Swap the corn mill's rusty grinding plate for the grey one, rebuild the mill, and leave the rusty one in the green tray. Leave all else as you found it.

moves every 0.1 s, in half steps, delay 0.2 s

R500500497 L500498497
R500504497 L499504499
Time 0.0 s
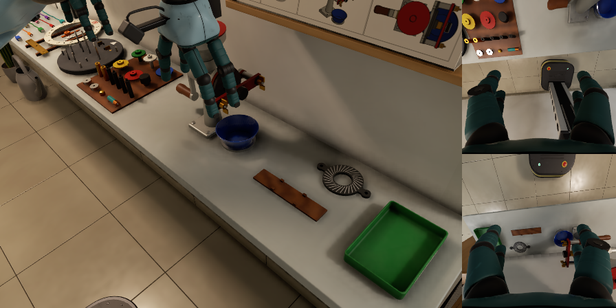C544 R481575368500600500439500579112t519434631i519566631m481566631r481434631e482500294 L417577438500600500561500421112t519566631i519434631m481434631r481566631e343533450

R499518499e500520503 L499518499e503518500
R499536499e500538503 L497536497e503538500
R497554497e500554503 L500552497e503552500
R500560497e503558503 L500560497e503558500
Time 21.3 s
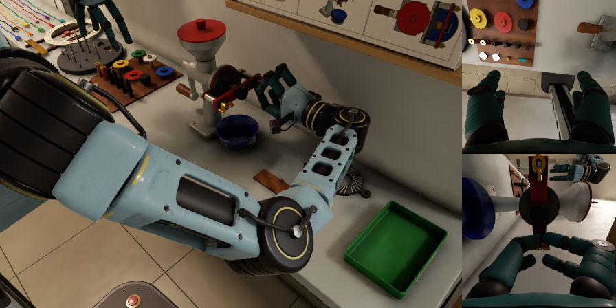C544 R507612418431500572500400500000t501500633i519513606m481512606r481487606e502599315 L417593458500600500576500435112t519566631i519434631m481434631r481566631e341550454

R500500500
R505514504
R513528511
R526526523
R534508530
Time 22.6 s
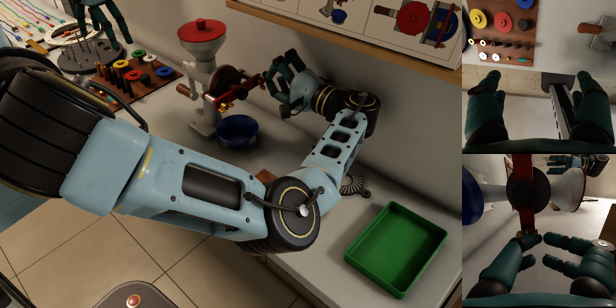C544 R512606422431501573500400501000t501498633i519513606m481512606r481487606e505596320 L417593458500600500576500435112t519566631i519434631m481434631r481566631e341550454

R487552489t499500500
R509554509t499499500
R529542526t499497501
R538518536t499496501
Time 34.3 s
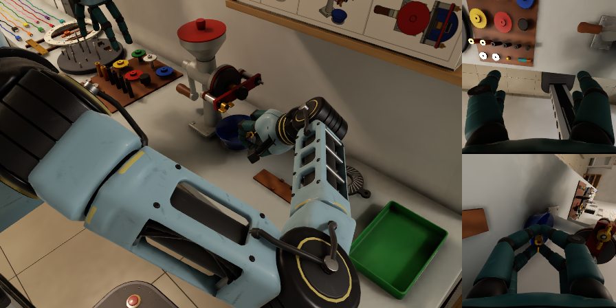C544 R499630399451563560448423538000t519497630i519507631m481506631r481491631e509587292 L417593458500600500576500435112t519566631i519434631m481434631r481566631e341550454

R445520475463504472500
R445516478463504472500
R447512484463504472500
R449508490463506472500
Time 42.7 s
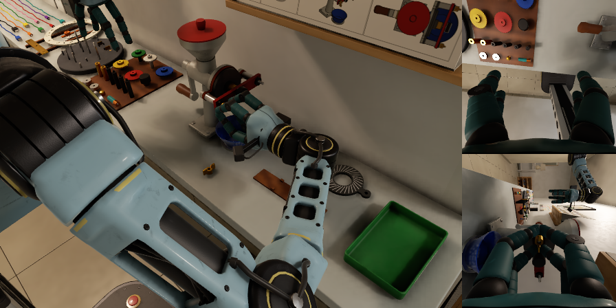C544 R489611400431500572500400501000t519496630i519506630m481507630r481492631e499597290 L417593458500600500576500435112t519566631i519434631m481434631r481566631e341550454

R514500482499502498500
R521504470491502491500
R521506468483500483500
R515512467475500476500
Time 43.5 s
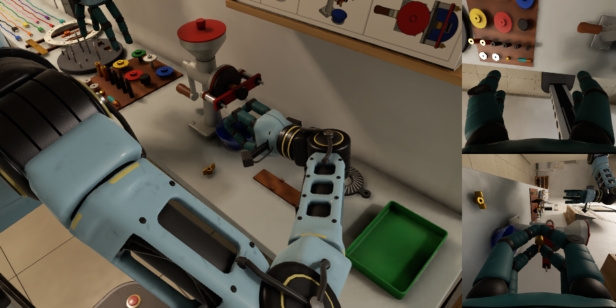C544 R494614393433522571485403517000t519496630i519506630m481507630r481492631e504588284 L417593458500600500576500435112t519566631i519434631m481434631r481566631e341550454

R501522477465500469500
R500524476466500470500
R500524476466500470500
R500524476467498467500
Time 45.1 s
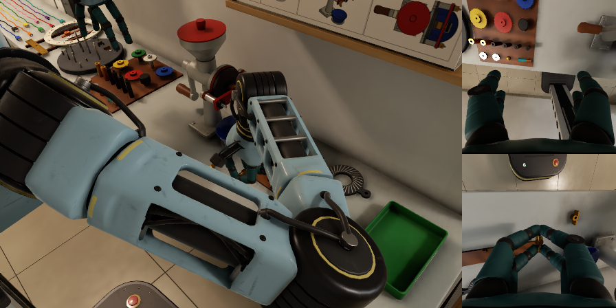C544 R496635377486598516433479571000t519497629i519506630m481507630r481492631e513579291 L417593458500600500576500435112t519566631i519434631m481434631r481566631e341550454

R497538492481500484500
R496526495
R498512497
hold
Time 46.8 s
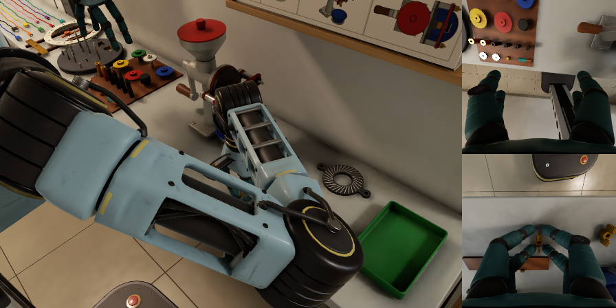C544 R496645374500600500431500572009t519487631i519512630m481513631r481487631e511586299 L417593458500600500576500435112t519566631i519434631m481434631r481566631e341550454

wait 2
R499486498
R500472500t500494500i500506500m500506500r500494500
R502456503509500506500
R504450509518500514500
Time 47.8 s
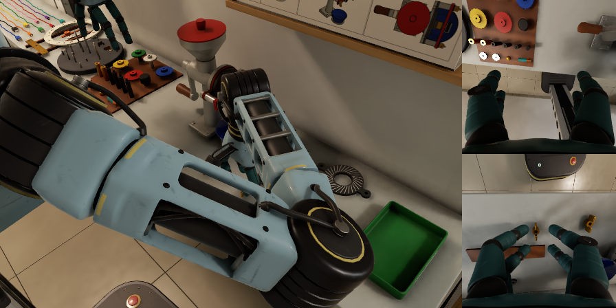C544 R496636376492599509431488572029t519477631i519523631m481523631r481478631e513582296 L417593458500600500576500435112t519566631i519434631m481434631r481566631e341550454

R516462543549500544500
R516464543549500544500
R516464543549502544500
R516464543549502544500
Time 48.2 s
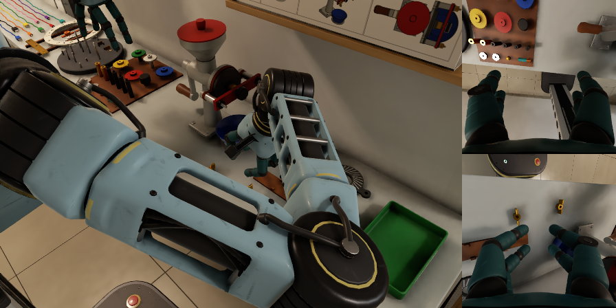C544 R498630383470591530437458565030t519477631i519523631m481523631r481477631e512578289 L417593458500600500576500435112t519566631i519434631m481434631r481566631e341550454

R514466544549502544500
R514466544549502544500
R514468544547502545500
R513468545547500545500
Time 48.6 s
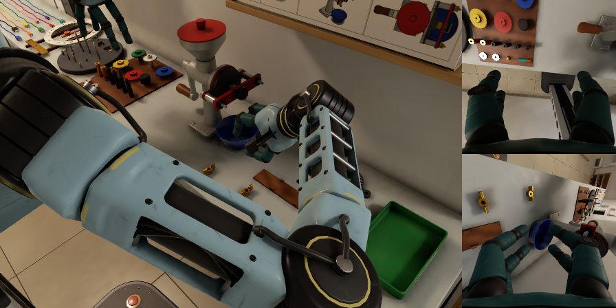C544 R500622392446564555456423546030t519477631i519523631m481523631r481477631e510581288 L417593458500600500576500435112t519566631i519434631m481434631r481566631e341550454

R509470547549500544500
R505472548548500542500
R492478550539502536500
R479484550531502529500
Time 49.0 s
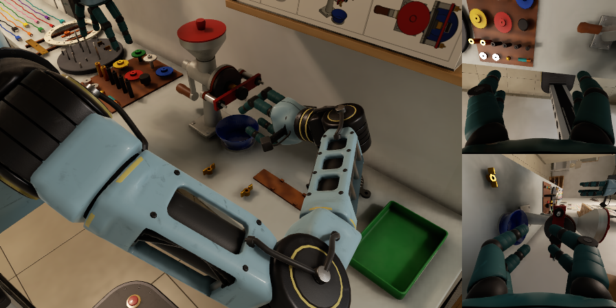C544 R503616399435534568477406525030t519477631i519523631m481523631r481477631e506591294 L417593458500600500576500435112t519566631i519434631m481434631r481566631e341550454

R470490544
R471496535509502509500
R480498520
hold
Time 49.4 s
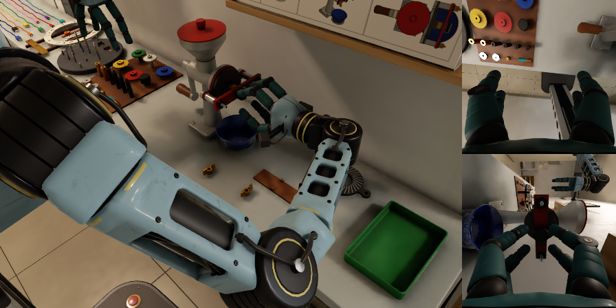C544 R500612409431502572499400501030t519477631i519523631m481523631r481477631e501600303 L417593458500600500576500435112t519566631i519434631m481434631r481566631e341550454

hold
R499498498
hold
hold
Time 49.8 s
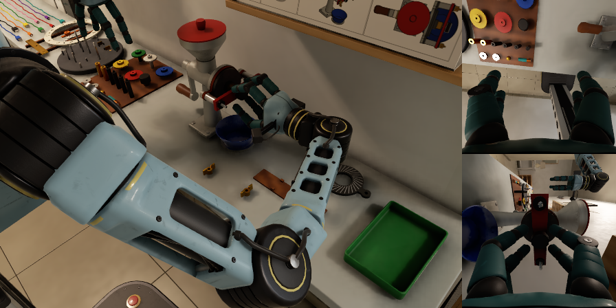C544 R498612412431500573500400500030t519477631i519523631m481523631r481477631e500601305 L417593458500600500576500435112t519566631i519434631m481434631r481566631e341550454

hold
R495498504502500499500
R490498507
R488498511
R490498510
R492498506
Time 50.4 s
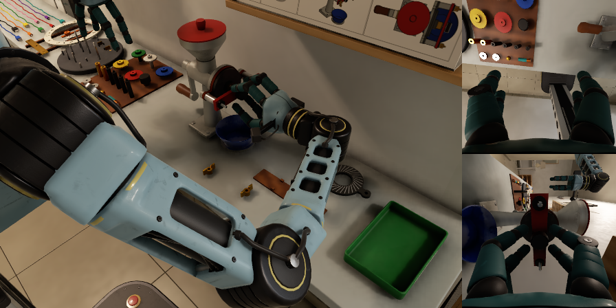C544 R497612413431500573500400500030t519477631i519523631m481523631r481477631e500601305 L417593458500600500576500435112t519566631i519434631m481434631r481566631e341550454

hold
hold
Rt500505500i500495500m500495500r500505500
hold
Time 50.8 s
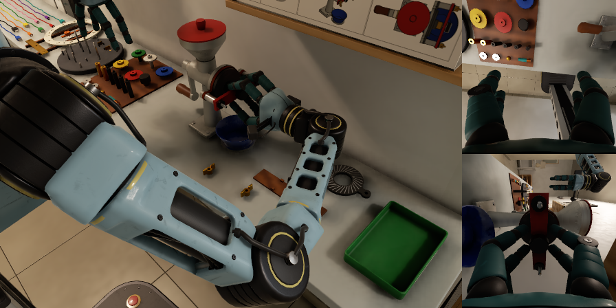C544 R496611414431500573500400500030t519477631i519523631m481523631r481477631e500601306 L417593458500600500576500435112t519566631i519434631m481434631r481566631e341550454

Rt500505500i500495500r500505500
Rt500505500i500495500m500495500r500505500
Rt500501500i500498500m500499500r500501500
Rt500505498i500492497m500493497r500507497
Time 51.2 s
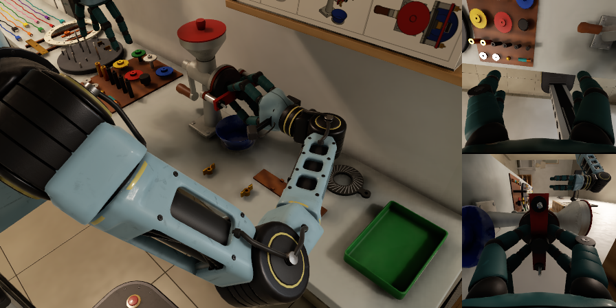C544 R496611414431500573500400500021t519482631i519519631m481519631r481481631e500601306 L417593458500600500576500435112t519566631i519434631m481434631r481566631e341550454

Rt500508497i500486495m500486495r500513495
Rt500511496i500483493m500483494r500517494
Rm500484494r500516494
Rm500485494r500515494
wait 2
R502498496
R504498492
R507498490
R507498490
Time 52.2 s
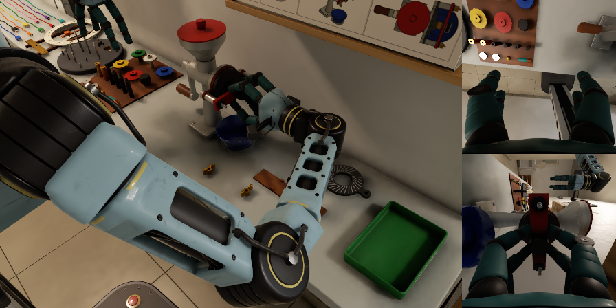C544 R496611414431500573500400500019t519483631i519518631m481518631r481483631e500601306 L417593458500600500576500435112t519566631i519434631m481434631r481566631e341550454

hold
hold
hold
hold
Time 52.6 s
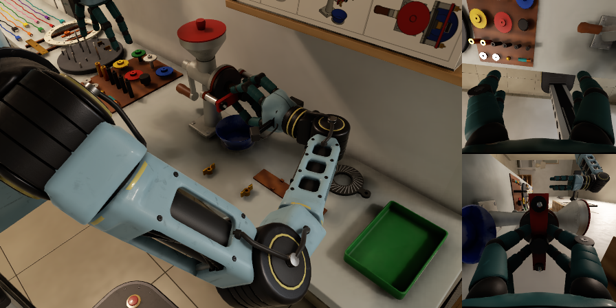C544 R497611413431500573500400500019t519483631i519518631m481518631r481483631e500601305 L417593458500600500576500435112t519566631i519434631m481434631r481566631e341550454

R496498501
R492498503
R492498506
R492498506t500507497i500488496m500489496r500512496
Rt500503499i500496499m500496499r500504499
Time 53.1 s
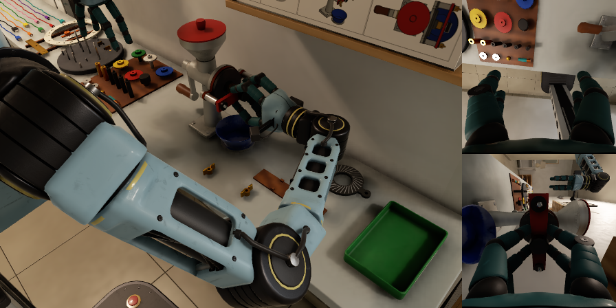C544 R497611413431500573500400500019t519483631i519518631m481518631r481483631e500601306 L417593458500600500576500435112t519566631i519434631m481434631r481566631e341550454

Rt500499500i500501500m500501500r500499500
Rt500497500i500503500m500503500r500497500
Rt500496500i500504500m500504500r500496500
hold
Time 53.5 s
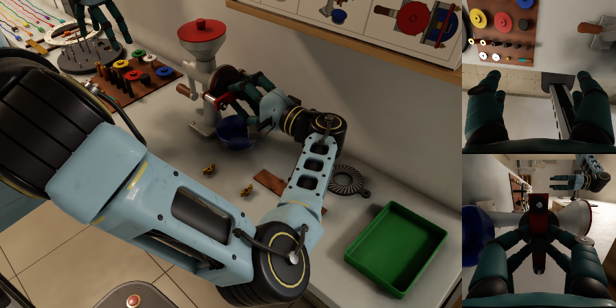C544 R496611414431500573500400500020t519482631i519518631m481518631r481482631e500601306 L417593458500600500576500435112t519566631i519434631m481434631r481566631e341550454

Rm500502500
Rt500499500m500501500
R499500498i500501500m500501500
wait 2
R506498488t500502499i500496499m500497499r500504499
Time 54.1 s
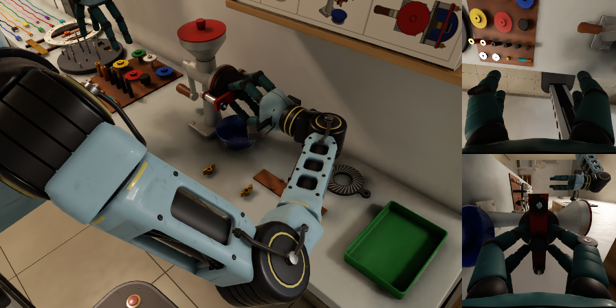C544 R496611414431500573500400500029t519477631i519523631m481522631r481477631e500601306 L417593458500600500576500435112t519566631i519434631m481434631r481566631e341550454

R515498477t500506499i500491498m500491498r500509498
R517500458t500502499i500497499m500497499r500504499
R509500444502500499500t500505499i500492498m500492498r500508498
R486500429t500498501i500503501m500503501r500496501e487496438
R464500422
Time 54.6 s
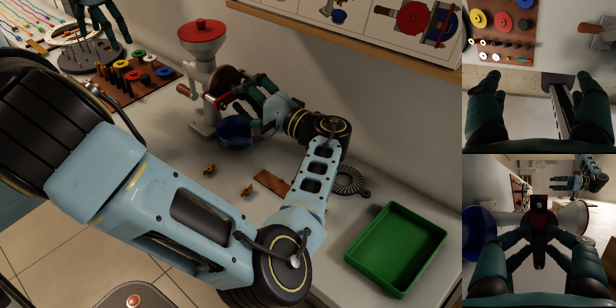C544 R498611411431500573500400500020t519481630i519517630m481517630r481483630e501600304 L417593458500600500576500435112t519566631i519434631m481434631r481566631e341550454

R449498429500498500500m500505502
R446498445i500503501
R454498474
R464500499501498502500
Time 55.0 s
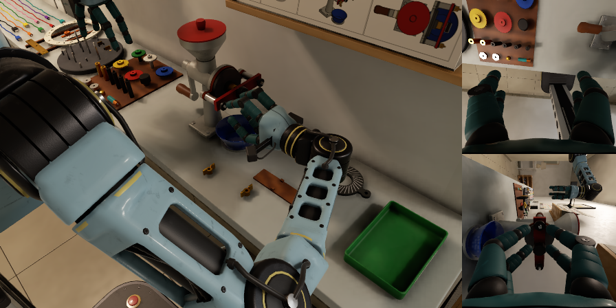C544 R495612400432501573499400500022t519480631i519519630m481519630r481481631e498599291 L417593458500600500576500435112t519566631i519434631m481434631r481566631e341550454

R480498510
R489498508
R496498501
hold
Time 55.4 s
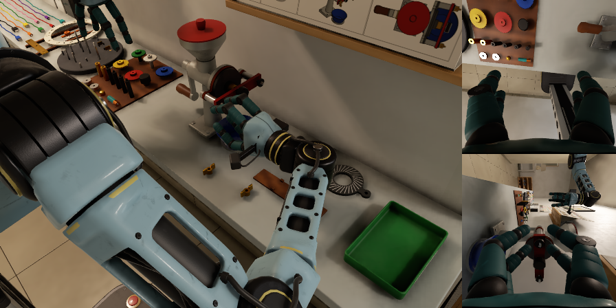C544 R488612396431500572499400500025t519479631i519520631m481521631r481479631e496598287 L417593458500600500576500435112t519566631i519434631m481434631r481566631e341550454

hold
R494500502
R490500507498500501500
R488498511
R488498511
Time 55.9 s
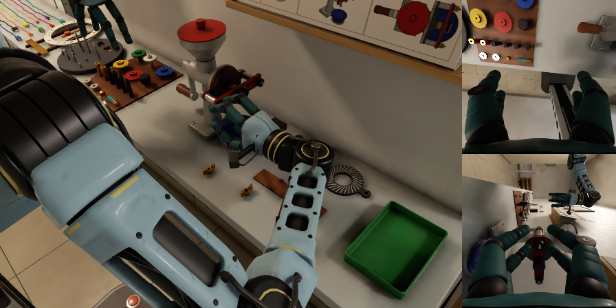C544 R487611397431500572499400500025t519479631i519520631m481521631r481479631e496599287 L417593458500600500576500435112t519566631i519434631m481434631r481566631e341550454

hold
hold
hold
Rt500505500i500495500m500495500r500504500
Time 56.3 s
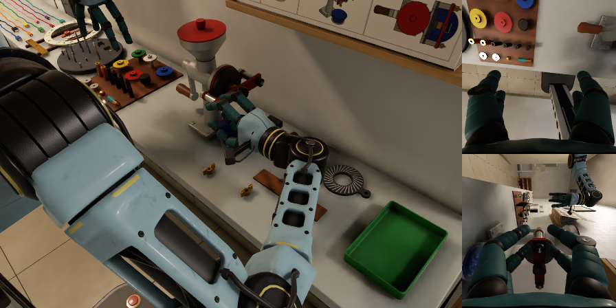C544 R485611399431500572500400500025t519479631i519520631m481521631r481479631e496599288 L417593458500600500576500435112t519566631i519434631m481434631r481566631e341550454

hold
Rt500505500i500495500m500495500r500504500
Rt500505500i500495500m500495500r500504500
Rt500505500i500495500m500499500r500504500
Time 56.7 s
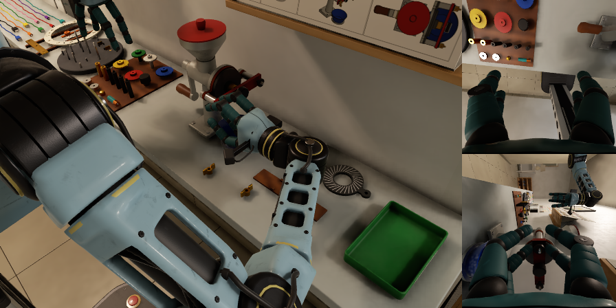C544 R485611399431500572500400500017t519483631i519517631m481517631r481482631e496599288 L417593458500600500576500435112t519566631i519434631m481434631r481566631e341550454

Rt500505500i500495500r500499500
Rt500505500i500495500r500499500
Rt500505500i500495500
Rt500505500i500495500
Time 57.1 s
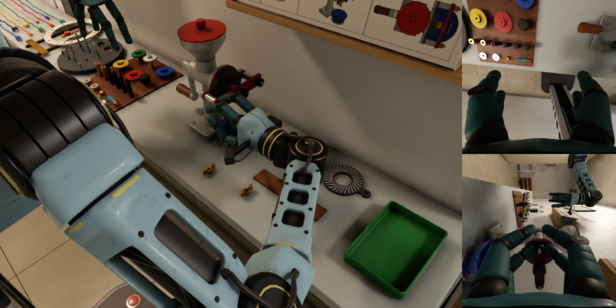C544 R485611399431500572500400500006t519489631i519512631m481517632r481483631e496599288 L417593458500600500576500435112t519566631i519434631m481434631r481566631e341550454

Rt500505500i500495500
Rt500502499i500497498m500495498r500505499
Rt500503497i500493496m500490496r500509497
Rt500501498i500496497m500494498r500506498
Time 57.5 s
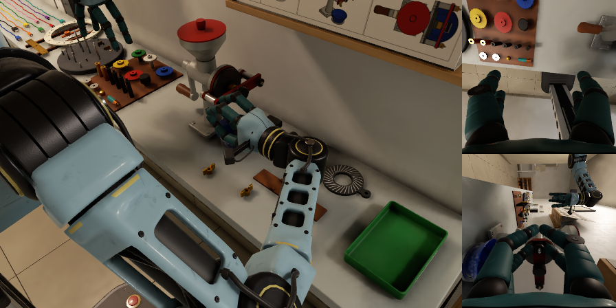C544 R485611399431500572500400500000t519494631i519508632m481517632r481483631e496599288 L417593458500600500576500435112t519566631i519434631m481434631r481566631e341550454

hold
Rr500504499
Ri500497499
hold
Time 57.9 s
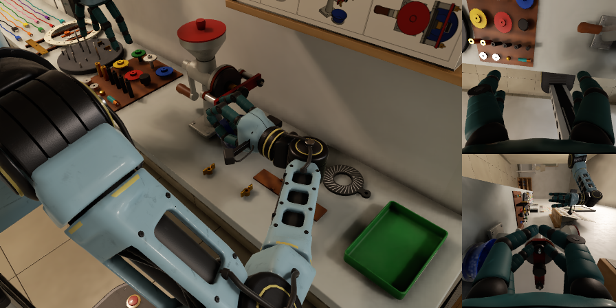C544 R485611399431500572500400500000t519493630i519507630m481515631r481484631e496599288 L417593458500600500576500435112t519566631i519434631m481434631r481566631e341550454

hold
hold
R506500491
R515500479499500498500
R526502464493500493500
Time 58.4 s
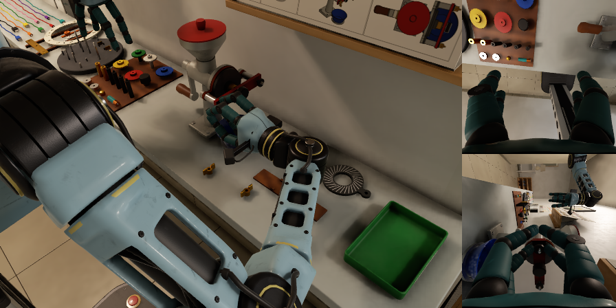C544 R485611399431500572500400500000t519493630i519507630m481515631r481484631e496599288 L417593458500600500576500435112t519566631i519434631m481434631r481566631e341550454

R532506452485500486500
R533512447476500478500
R527518446470500472500
R523522446468500469500e528428460
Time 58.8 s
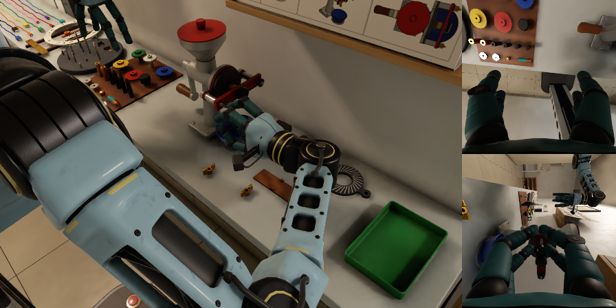C544 R490612393431508572495400506000t519493630i519507630m481515631r481484631e498595284 L417593458500600500576500435112t519566631i519434631m481434631r481566631e341550454

R518522450467500467500e525428467
R517524451467498467500
R515524452465498469500
R515526452465500469500
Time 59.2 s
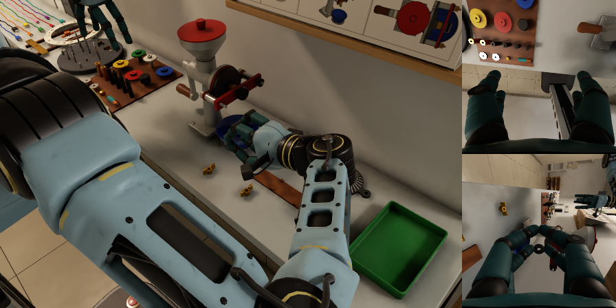C544 R494617383436535568476406525000t519493630i519507630m481515631r481484631e503583276 L417593458500600500576500435112t519566631i519434631m481434631r481566631e341550454

R516526454465500469500
R516526454467500467500
R515524452467498467500
R515526452467498467500
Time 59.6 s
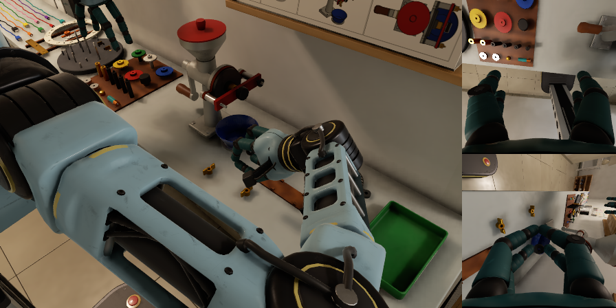C544 R497623375445560558459420544000t519493630i519507630m481515631r481484631e507568273 L417593458500600500576500435112t519566631i519434631m481434631r481566631e341550454

R515526452465500469500
R516526454465500469500
R513526453465500469500
R513526453464500467500
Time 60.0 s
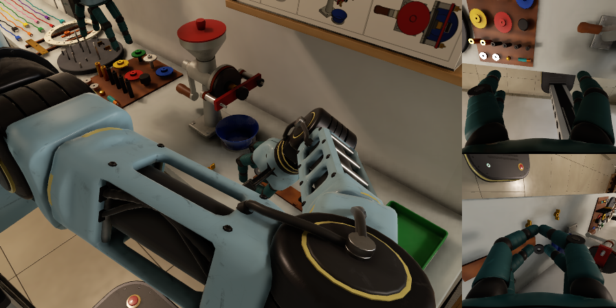C544 R500627368457578546446437556000t519493630i519507630m481515631r481484631e510556273 L417593458500600500576500435112t519566631i519434631m481434631r481566631e341550454

R513528453465500466500
R512528455467500467500
R512532455465500469500
R511534457465500469500
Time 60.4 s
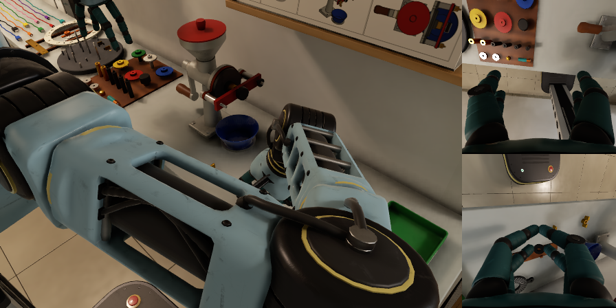C544 R504633359476594525435465568000t519493630i519507630m481515631r481484631e510555273 L417593458500600500576500435112t519566631i519434631m481434631r481566631e341550454

R510540463467500467500
R506540474474500474500
R501540484483500483500
R497526492490500493500
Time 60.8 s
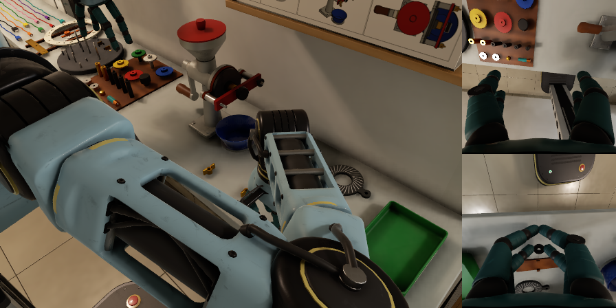C544 R507640351494600506431492572000t519493630i519507630m481515631r481484631e509564274 L417593458500600500576500435112t519566631i519434631m481434631r481566631e341550454

hold
R497502500
hold
R499500498
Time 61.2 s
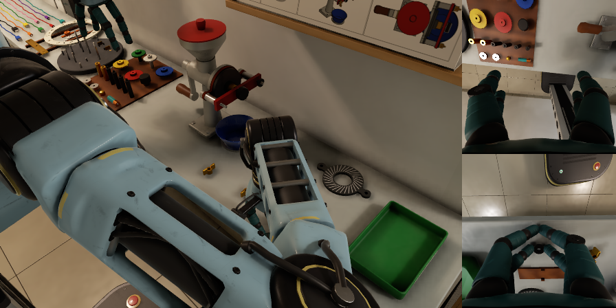C544 R507644350499600500431500573000t519493630i519507630m481515631r481484631e507572275 L417593458500600500576500435112t519566631i519434631m481434631r481566631e341550454

hold
R499504498
R500508500500498497500
R500508500t500498500i500501500m500497499r500502499
Rt500491501i500509501m500502500r500498500
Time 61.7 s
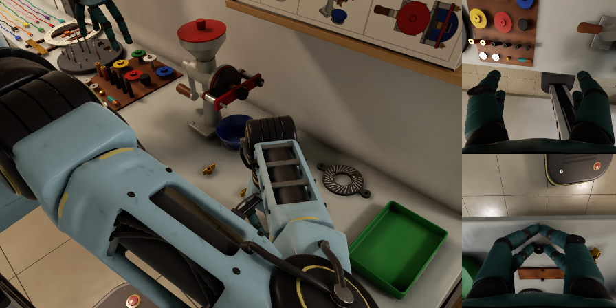C544 R507645350499600500431500573000t519493630i519507630m481515631r481484631e507573275 L417593458500600500576500435112t519566631i519434631m481434631r481566631e341550454

Rt500487501i500513501m500505500r500495500
Rt500488501i500514501m500506501
Rt500490501i500513501m500506501r500495501
Rt500492501i500511501m500506501
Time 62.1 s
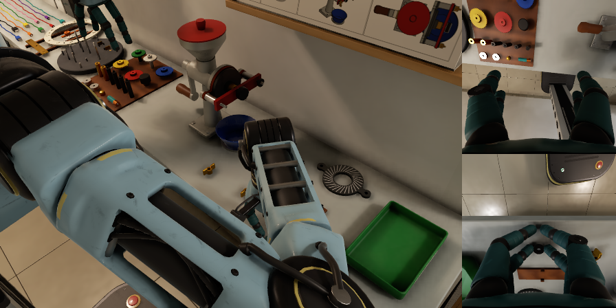C544 R507645350501600500431501572008t519487631i519511630m481516631r481483631e507573275 L417593458500600500576500435112t519566631i519434631m481434631r481566631e341550454

Ri500509500r500497500
Rt500495500i500507500m500505500
hold
Rt500498500m500501500r500501500
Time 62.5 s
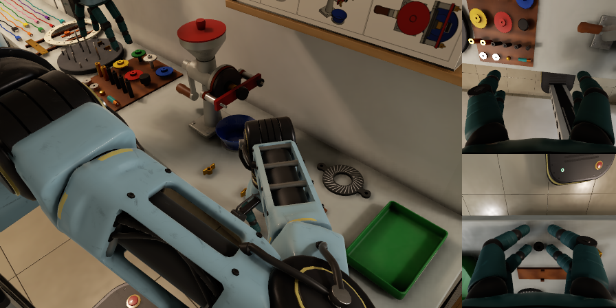C544 R507645350501600500431501572026t519479631i519521631m481520631r481480631e507573275 L417593458500600500576500435112t519566631i519434631m481434631r481566631e341550454

Rt500505499i500494499m500494499r500507498
Rt500506499i500493499m500492498
hold
R499500498m500496499
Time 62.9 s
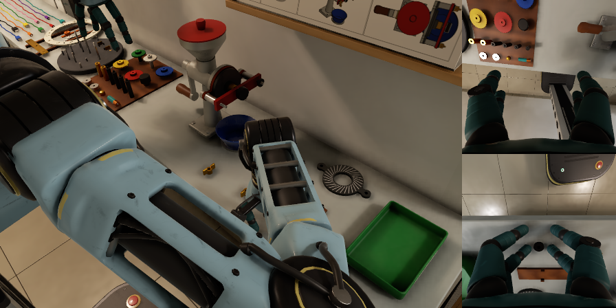C544 R507645350501600500431501572032t519477631i519525630m481521630r481479631e507573275 L417593458500600500576500435112t519566631i519434631m481434631r481566631e341550454

R498488497t500502500i500496500m500498500r500502500
R500474500501500502500
R503462510510500510500t500497501i500502501m500506502r500494502
R507454527518500519500
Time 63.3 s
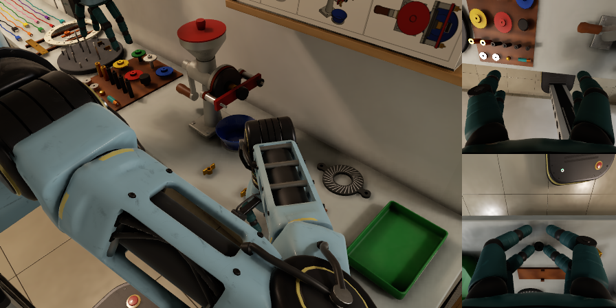C544 R507644350501600500431500572019t519483630i519518629m481514629r481485629e507573275 L417593458500600500576500435112t519566631i519434631m481434631r481566631e341550454

R509460536524500522500i500503501
R507474527i500502501m500503501
R502490513
hold
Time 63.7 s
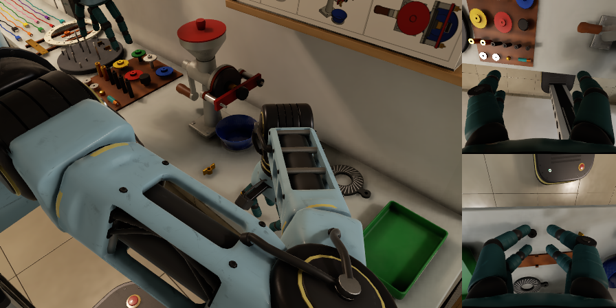C544 R508637355490599510431486571024t519480631i519520630m481520631r481480631e508568275 L417593458500600500576500435112t519566631i519434631m481434631r481566631e341550454

hold
R496502491498500497500
R496502488496500495500
R501490512509500509500
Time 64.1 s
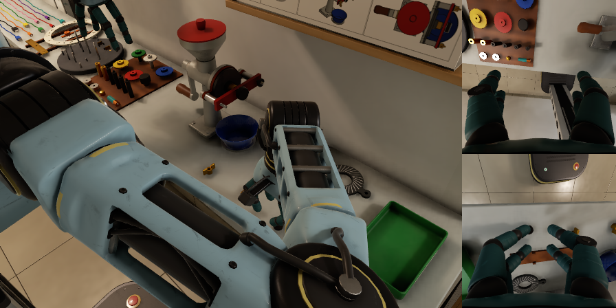C544 R508637356489599511432484571025t519480631i519521631m481520631r481479631e508568275 L417593458500600500576500435112t519566631i519434631m481434631r481566631e341550454

R511474546525500524500
R518462576539500536500
R521460588544500540500
R521460594546502541500
